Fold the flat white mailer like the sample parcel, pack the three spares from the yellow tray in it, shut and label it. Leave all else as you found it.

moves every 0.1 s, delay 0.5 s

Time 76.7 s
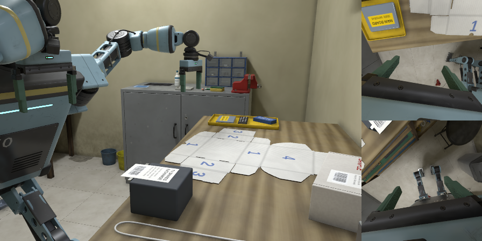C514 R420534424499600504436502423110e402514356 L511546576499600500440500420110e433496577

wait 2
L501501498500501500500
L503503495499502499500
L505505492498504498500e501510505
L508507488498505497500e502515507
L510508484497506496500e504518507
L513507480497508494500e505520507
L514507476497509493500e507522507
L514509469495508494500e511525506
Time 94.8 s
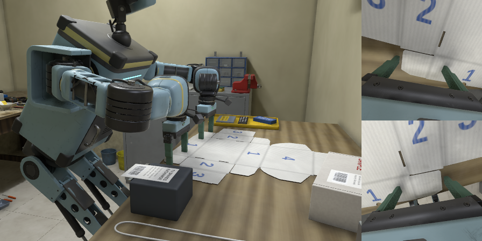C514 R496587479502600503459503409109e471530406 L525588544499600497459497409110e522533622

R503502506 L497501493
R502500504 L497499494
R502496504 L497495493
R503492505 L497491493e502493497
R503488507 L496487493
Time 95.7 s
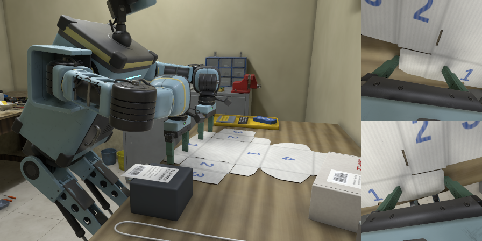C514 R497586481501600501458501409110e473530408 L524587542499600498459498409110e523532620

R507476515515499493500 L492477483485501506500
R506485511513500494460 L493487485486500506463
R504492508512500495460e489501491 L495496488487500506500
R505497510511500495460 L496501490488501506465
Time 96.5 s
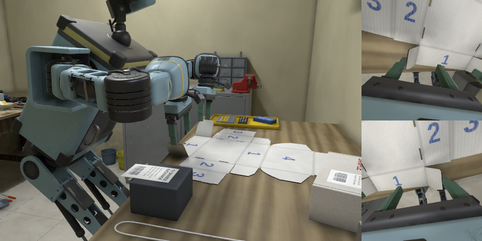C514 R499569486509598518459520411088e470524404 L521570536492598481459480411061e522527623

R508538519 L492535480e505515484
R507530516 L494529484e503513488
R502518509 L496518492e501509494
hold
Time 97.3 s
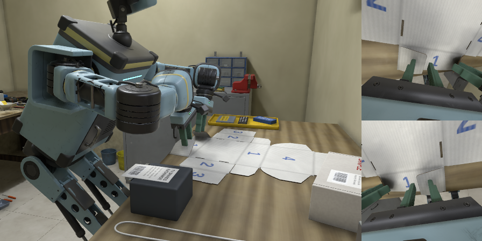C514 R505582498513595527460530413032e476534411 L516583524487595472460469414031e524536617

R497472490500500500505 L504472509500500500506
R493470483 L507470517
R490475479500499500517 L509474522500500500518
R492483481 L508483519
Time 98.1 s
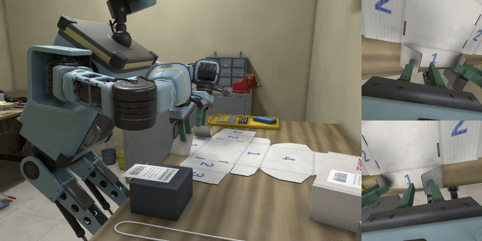C514 R502571493513595527460530413044e471528405 L518572530487595472460469414044e522530623

R548505465491500504513 L558504486508500496513e513491464
R547512465491500504500 L558512487508500496500e512494461
R547516466491500503511 L558516488508500495511e510496460
R547520467492500503500 L557520487508500495500
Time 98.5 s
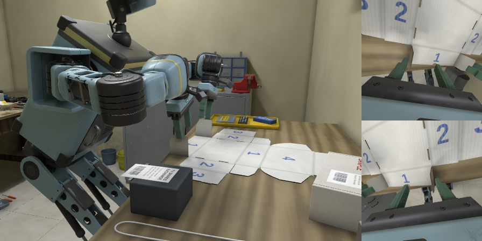C514 R506566485512596525460527412074e469524403 L527567533488596475460472413074e524527620

R545521469493500503504 L554521487507500496504
R534518476494500502500 L542518490505500497500
R522513485496500501500 L528512494504500497500
R511506493497500500500 L514506497
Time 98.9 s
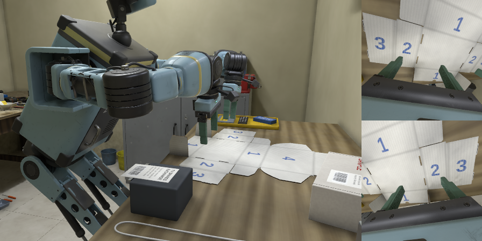C514 R526568470506599513459514410100e473523407 L552569527492599486459484410101e529524604

R504502498
hold
hold
hold
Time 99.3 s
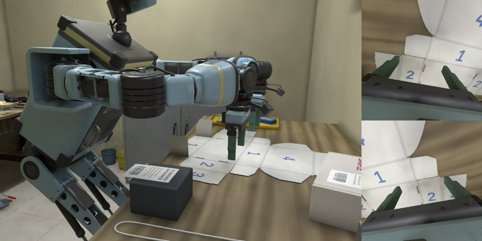C514 R543575458501600504459504409109e479525413 L572577522497600496458495409110e530525587

hold
R501516501501501500500 L502517499
R502530502 L504532499
R502529502 L503531499
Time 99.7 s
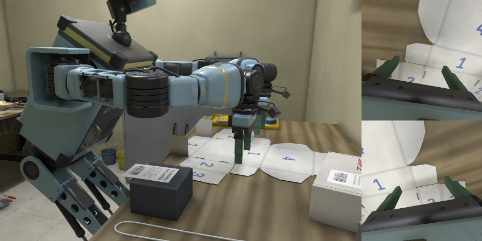C514 R545576457501600502459503409109e480525414 L574577521498600497458496409110e530525586

R502517501 L501518499
R500507501 L499507499
L499503499e500498500
hold
hold
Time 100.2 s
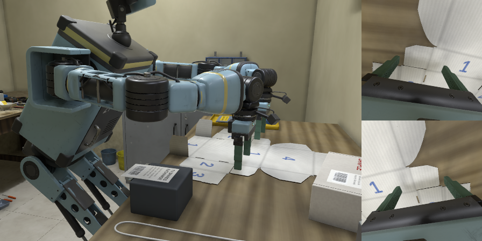C514 R546584457501600503458503409109e480529415 L575586521498600497458496409110e529530585

R501503503501500500500 L498502497
R502503506 L497502494
R503503508502500499500 L496502492
R503503508 L497502492
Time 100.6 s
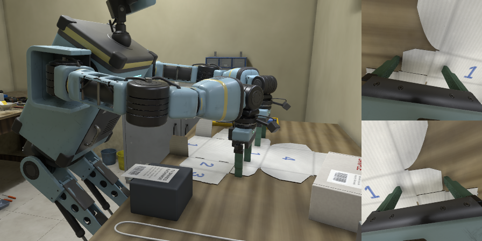C514 R546586457502600504458504409109e480530415 L575588521499600497458497409110e529530584

R502500507 L498500494
R502497507 L498496495
R503492507 L497491494
R503487507 L496487493
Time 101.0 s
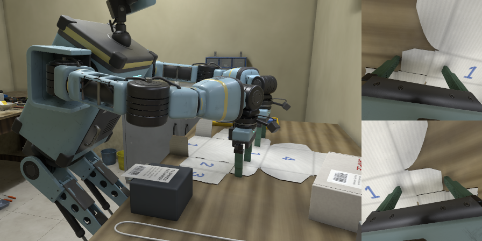C514 R546586458502600504458504410110e481530416 L575588520499600498458498409110e529530583

R503485509 L495485491
R503483510504500499494 L495484490496501502494
R505477514509500496500 L493477485491501504500
R507472518513499494471 L491472481486500506473
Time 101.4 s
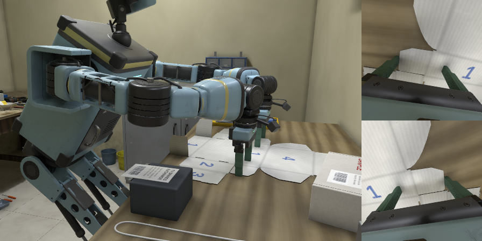C514 R547586459502600504457504410110e481530416 L575588519499600498458498409110e529529583

R507477518514499494500 L492477483486501506500
R505485510512500495467 L497485492488500505466
R503490506510500496500 L497489494490500505500
R502494505508500496467 L496493493492500504466
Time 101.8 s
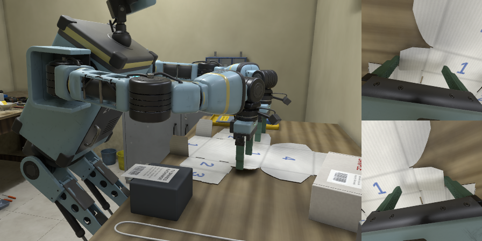C514 R547579460502600505457506410107e481527416 L574581518498600497459496409107e530526583

R503499507506500497500 L497498493494500502500e500500504
R504504509504500498488 L497503492496500501489
R507511515 L494511485
R509518521e512504515 L490519478
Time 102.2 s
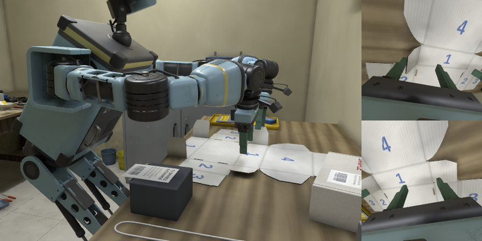C514 R550570465511597523459525412060e479527413 L571572513490597479459477412060e530527586

R508526520 L491526479
R506528515 L493529485
R503520508 L497520493
hold
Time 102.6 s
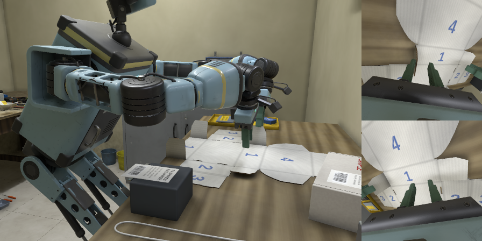C514 R551570469514594530460533415032e479529414 L570572509487595472460469414032e530528585

hold
L500507502
hold
hold
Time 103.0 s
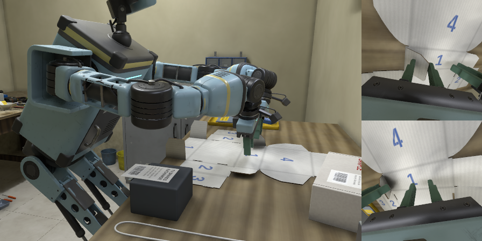C514 R554581476514594530460533415032e483533419 L566581501488595471460469414035e529532581

R499485495 L502492507
R497471490500500500506 L505477513500500502503
R493468483 L509470519500500501500
R490475478500500501517 L509473522500501500519
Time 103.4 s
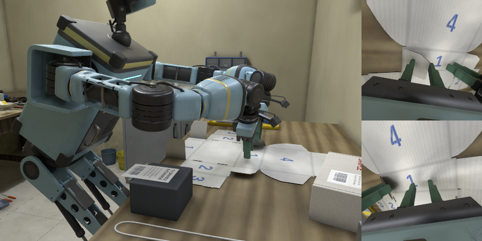C514 R554581476514594530460533415032e482533419 L566582501488595471460469414035e529533581

R492483480 L508482519
R491490487499500501520 L504489516501500500520e501491511
R476491488495500502500 L493491526504500499500e500492525
R459490484492500503521 L483490542508500497521e497492543
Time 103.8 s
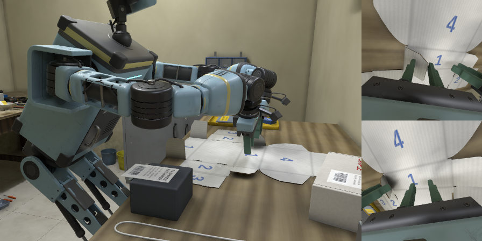C514 R553574474514594530460533415038e481529415 L568576504487595472461469414038e529529583

R449498477490500504500 L483499554510500495500e495494549
R448509471489500505519 L488510558511500495519
R449519470490500505500 L489521558511500496500
R452524473491500505507 L487525554510500497507
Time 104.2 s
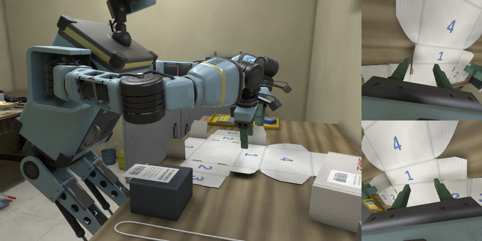C514 R548567466513595529459532414071e476526409 L570569513487595473460470413072e530525591

R461521480493500504500 L489521542507500497500
R474514488495500503500 L492514527505500498500
R488508494 L497507513
R497502498499500501500
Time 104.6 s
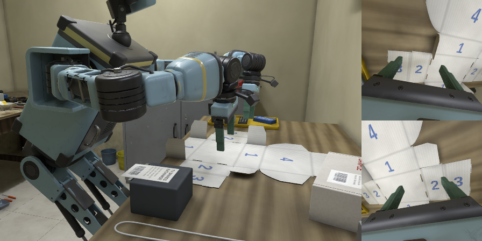C514 R527568456508599514458516411104e463524398 L564570536495599487458486410104e527525612

R500500500 L500500500
hold
hold
hold
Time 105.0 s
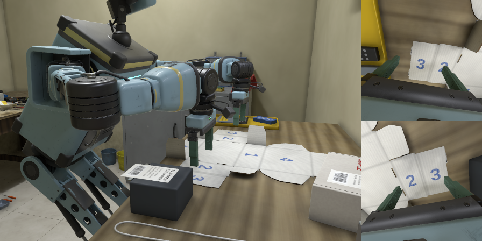C514 R512576449503600505457506410110e455526394 L560578552499600496458496409110e523527622

R512497502502499499500e505496503 L494499479498499501482
R524495504503498499500 L488499459497499502464
R529494504503498499500 L486499450496499502500
R528495505503499499500 L486499451496499502463e510502468
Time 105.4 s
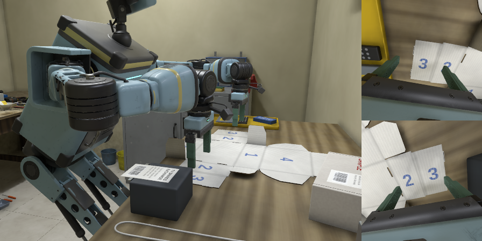C514 R512576449502600505457505410110e455526394 L560578552499600497458496409110e523527622

R528494506504499498500 L489498451495499501500e509500467
R527496505504498498500 L494499450495499501475e508501463
R528498504504498498500 L500501449496498502500e506502459
R529501505504499499500 L504502450496498502481
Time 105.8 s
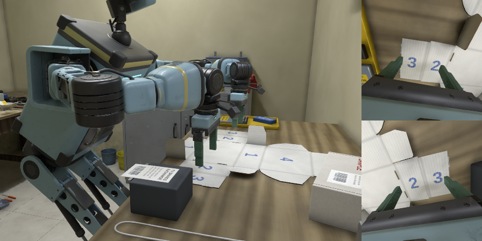C514 R520574450503600508459509409110e460525396 L555577538496600493459492409079e526528613

R528505505503499499500 L507503450496499501500
R526508505503499498500 L509506452496499501494
R519515504502499498500 L516515460497499501500
R511522502501499499500 L522524470498500500500
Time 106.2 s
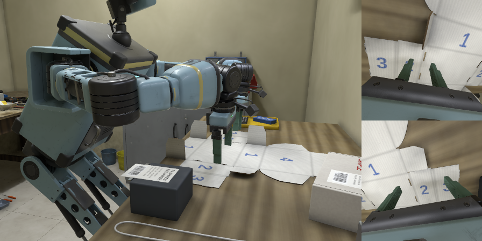C514 R532572452506599514462515409110e467526401 L552577516494599487462485409040e529528597

R505522501 L517524484
R501517500 L507518496
R499509500 L502509501
hold
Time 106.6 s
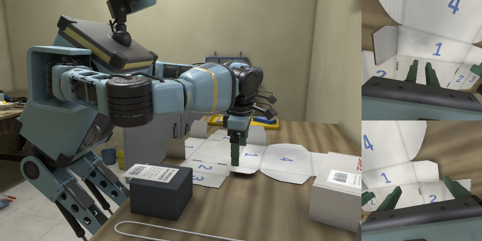C514 R543576454507598519464520409110e473528407 L557580496492598482464480409020e529531577

hold
R502500503501500500500 L500505502
R502500506 L500506501
R502496506502500499500
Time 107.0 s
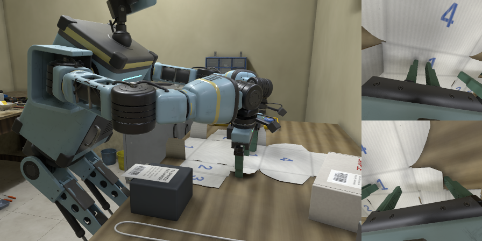C514 R544583454507598519464520409110e473532407 L561587492492598481463479409020e527534570

R502491504504500498500 L500506501
R503486506505500498500
R503484508505500498500
R504484510505500498500
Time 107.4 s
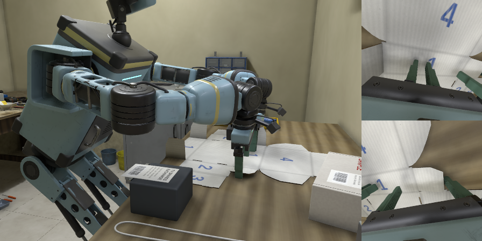C514 R545583455508598520464521409110e474532408 L561587492493598481463479409020e527534570

R505485510505500499476e502493501
R505484511504500499500
R505484511502500499460
R504488509503500499473
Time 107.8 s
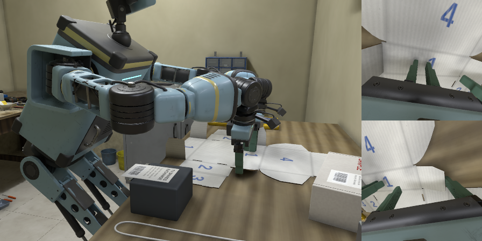C514 R545577456510596525464527410110e473531407 L561587492493598481463480409020e527534570

R503494507504500499463
R503500506504500498500
R504504509505500498484
R506511516506500498500
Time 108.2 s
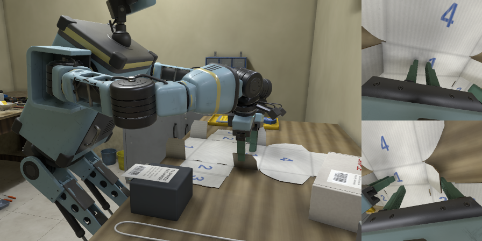C514 R547571461512595529465531412073e474528408 L561587492493598481463480409020e527534570

R509517522507500498500
R508525520506500498500
R506529515504500498500
R503520508
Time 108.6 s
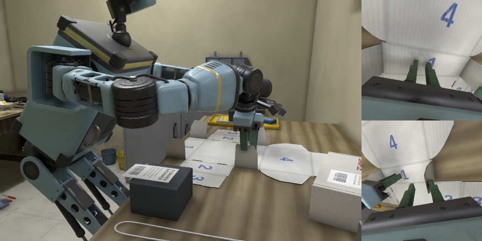C514 R548570464514593535465538414032e474529408 L561587492493598481463480409020e527534570

R501507502
R501501500
hold
hold
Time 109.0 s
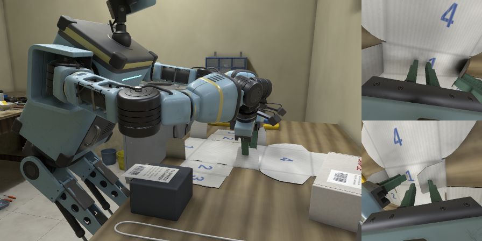C514 R552579472517589542467546417031e476536411 L561587492493598481463480409020e527534570

hold
R499487495499500501500 L500502501
R497473489497500501505 L500497501e501495502
R494470483496500501500 L500493501
